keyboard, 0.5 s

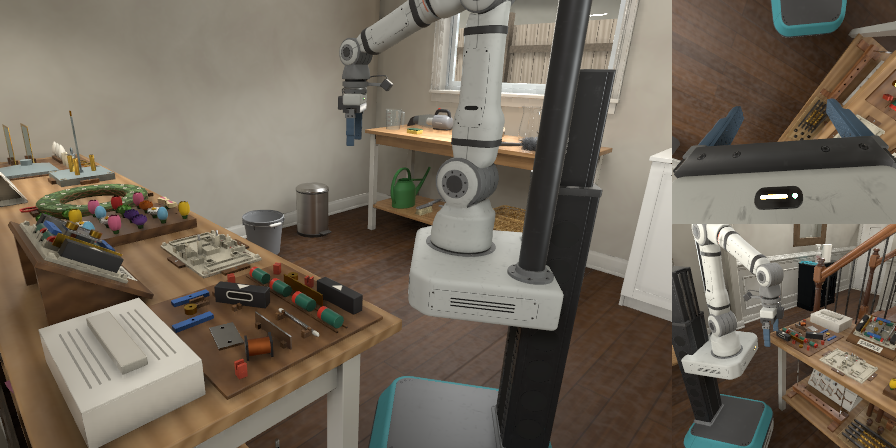R 52 191 1268, 0 100 0, -21 -1 -98, 110. Base. Camera 459, 0 33 94, 100 0 0

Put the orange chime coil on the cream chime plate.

> d1 w2 e1 B 4 -1 1.7
